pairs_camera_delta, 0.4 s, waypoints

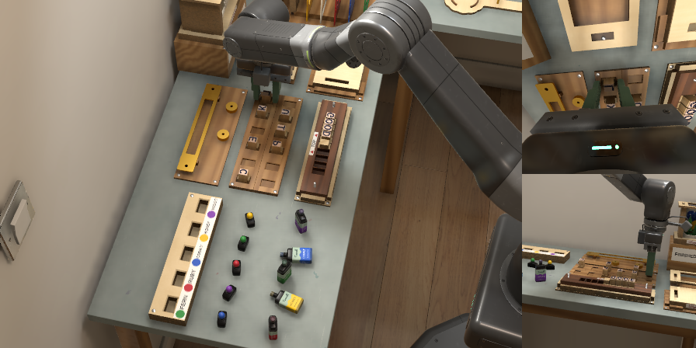R 11 -168 1840, 2 58 81, 97 17 -15, 30. Camera 1432, -2 -58 -82

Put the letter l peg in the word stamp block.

position x=+0 y=-1 z=+0 rotation rx=+0.3 ry=-0.2 rz=+0.1 grip=-30
